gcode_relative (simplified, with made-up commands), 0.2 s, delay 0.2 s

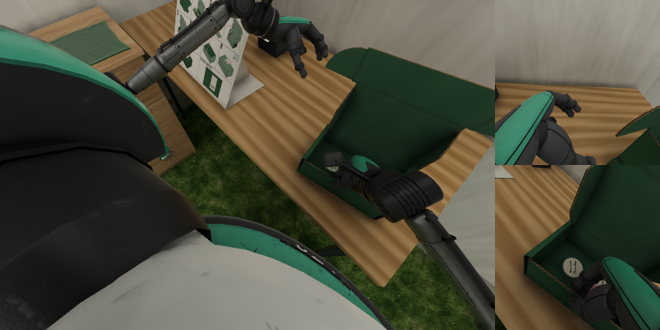R 361 -28 842, -10 17 -98, 99 9 -8, 0, tips 15 39 124, 24 52 126, 6 49 124, -10 43 56, -22 42 51. L 548 175 991, -6 -70 -71, -100 8 1, 73, tips 15 -3 124, 24 -91 126, 6 -91 125, -10 -41 65, -22 -39 59. Base. Head 35 59. Camera 92 39 1308, 34 30 -89, 57 -82 -5

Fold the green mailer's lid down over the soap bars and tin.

T2 G91 G1 X12.5 Y-9.8 Z19.7 A7.6 B0.5 C-1.1 S73.4
